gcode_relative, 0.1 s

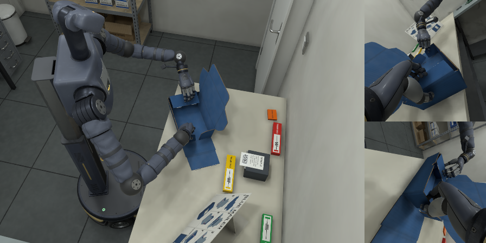R 491 -118 56, 50 6 -87, -13 99 0, 0, tips 15 41 124, 17 52 125, 7 45 63, -10 42 56, -22 42 51. L 497 138 78, 4 -32 -95, -11 94 -33, 51, tips 15 -13 124, 21 -78 125, 4 -80 125, -12 -77 121, -28 -76 109. Base. Camera 303 -999 1437, 9 58 -81, 99 -15 1

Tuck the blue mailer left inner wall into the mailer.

T1 G91 G1 X0.7 Y0.3 Z-3.4 A0.0 B0.0 C0.0 S0.3
T2 G91 G1 X0.1 Y-0.6 Z-0.9 A0.3 B0.2 C-0.1 S48.9
